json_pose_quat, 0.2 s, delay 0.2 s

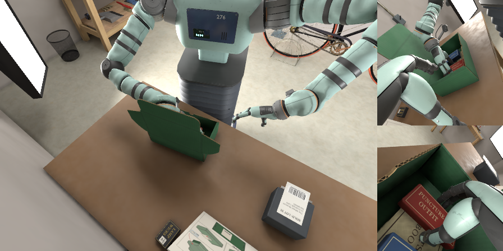R 409 -1 29, 0 2 -100, 16 99 2, 56, tips 13 5 105, 18 74 105, 3 73 105. L 373 205 152, 0 -24 -97, -18 95 -24, 81, tips 13 17 100, 18 -95 102, 4 -96 102. Base. Camera 827 129 761, -53 -18 -83, -26 96 -5
{"right": {"position": [0.409, -0.001, 0.029], "rotation": [0.001, 0.081, 0.997, 0.008], "gripper": 0.056, "thumb": [0.013, 0.005, 0.105], "index": [0.018, 0.074, 0.105], "middle": [0.003, 0.073, 0.105]}, "left": {"position": [0.373, 0.205, 0.152], "rotation": [0.012, 0.088, -0.989, 0.122], "gripper": 0.081, "thumb": [0.013, 0.017, 0.100], "index": [0.018, -0.095, 0.102], "middle": [0.004, -0.096, 0.102]}, "base": [0.000, 0.000, 0.000]}

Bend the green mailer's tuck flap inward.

{"right": {"position": [0.408, -0.001, 0.087], "thumb": [0.012, 0.005, 0.105], "index": [0.018, 0.073, 0.105]}, "left": {"thumb": [0.012, 0.017, 0.100], "index": [0.018, -0.098, 0.099], "middle": [0.004, -0.097, 0.101]}}
